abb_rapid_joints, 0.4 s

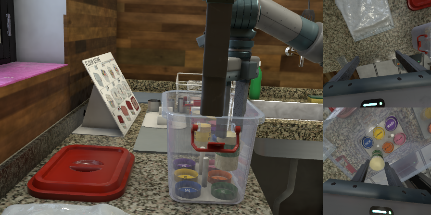R joints 115 -13 -99 90 -66 77 -45, 434 223 168, 0 0 -100, -60 -80 0, 53. L joints 148 72 -125 95 -72 109 -159, 481 556 310, 0 0 -100, 0 -100 0, 128. Torso joints 629. Base. Camera 485 1005 392, 13 -96 -23, -99 -14 4
T_ROB_R: MoveAbsJ [114.6,-12.9,-98.5,89.7,-65.6,77.0,-45.5], vmax, fine, tool0;
T_ROB_R: g_MoveTo 52.8;
T_ROB_L: MoveAbsJ [147.7,71.5,-124.8,95.0,-71.7,109.1,-158.8], vmax, fine, tool0;
T_ROB_L: g_MoveTo 128.0;
Set_torso [629.4];
Set_base [0.0,0.0,0.0];

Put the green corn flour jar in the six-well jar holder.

T_ROB_R: MoveAbsJ [111.1,-13.8,-102.4,91.4,-69.4,72.9,-43.5], vmax, fine, tool0;
T_ROB_R: g_MoveTo 46.9;
T_ROB_L: MoveAbsJ [147.7,71.6,-124.8,95.0,-71.7,109.1,-158.7], vmax, fine, tool0;
Set_base [0.0,0.2,0.0];
